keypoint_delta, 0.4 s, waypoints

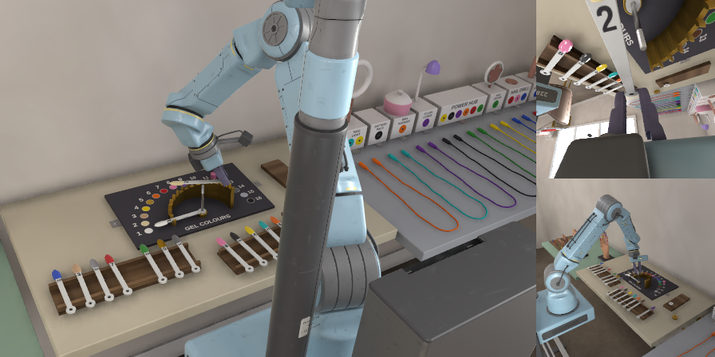R -37 750 1101, 46 88 9, -21 1 98, 17. Base. Camera 1679, 5 56 83, 100 -8 0

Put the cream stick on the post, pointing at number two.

R458506500493501535495500500 B500500500
